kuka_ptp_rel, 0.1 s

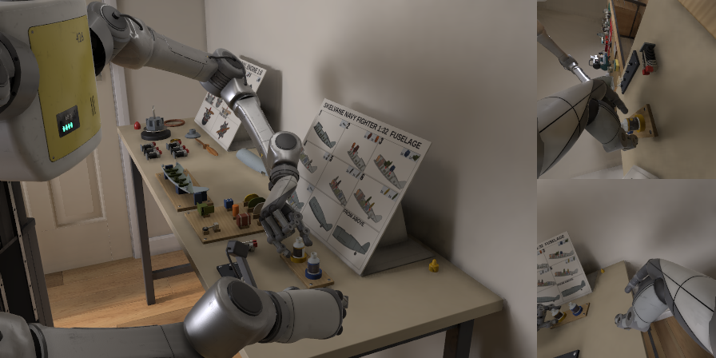R joints 26 68 -65 109 -4 -1 129, 552 -184 102, -4 82 -57, 100 5 0, 30, tips 13 19 134, 16 83 136, 7 47 80, -11 43 71. L joints 42 61 -81 101 -38 24 25, 511 117 39, 55 -46 -70, 61 79 -4, 29, tips 13 -19 134, 16 -83 135, 7 -47 80, -11 -43 71. Torso joints 788. Base. Camera 561 -901 597, -10 92 -37, 100 10 -2

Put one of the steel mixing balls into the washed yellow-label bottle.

R: PTP_REL {A1 -0.03, A2 0.01, A3 0.02, A4 0.05, A5 -0.02, A6 -0.03, A7 0.00}
R: GRIP(29.9)
L: PTP_REL {A1 0.06, A2 1.88, A3 0.07, A4 2.20, A5 -0.20, A6 -0.26, A7 0.60}
